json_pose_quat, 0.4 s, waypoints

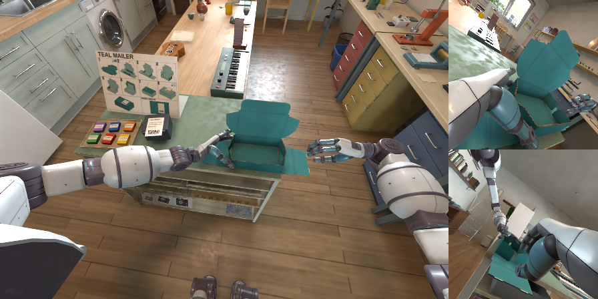R 597 -312 873, 3 74 -67, 2 67 74, 40, tips 21 28 153, 30 88 155, 6 89 155. L 591 27 837, -7 -94 -33, -100 7 0, 119, tips 22 15 151, 38 -181 115, 6 -153 152. Base. Head 8 55. Camera 140 10 1504, 57 8 -82, 14 -99 0
{"right": {"position": [0.597, -0.312, 0.873], "rotation": [0.008, 0.017, 0.913, 0.408], "gripper": 0.040, "thumb": [0.021, 0.028, 0.153], "index": [0.030, 0.088, 0.155], "middle": [0.006, 0.089, 0.155]}, "left": {"position": [0.591, 0.027, 0.837], "rotation": [0.427, 0.555, -0.596, 0.394], "gripper": 0.119, "thumb": [0.022, 0.015, 0.151], "index": [0.038, -0.181, 0.115], "middle": [0.006, -0.153, 0.152]}, "base": [0.000, 0.000, 0.000], "head": [0.141, 0.961]}

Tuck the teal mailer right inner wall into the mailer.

{"right": {"position": [0.601, -0.316, 0.837], "rotation": [0.004, 0.006, 0.913, 0.408]}, "left": {"gripper": 0.118, "thumb": [0.022, 0.013, 0.152], "index": [0.038, -0.179, 0.118], "middle": [0.006, -0.148, 0.154]}, "head": [0.140, 0.959]}
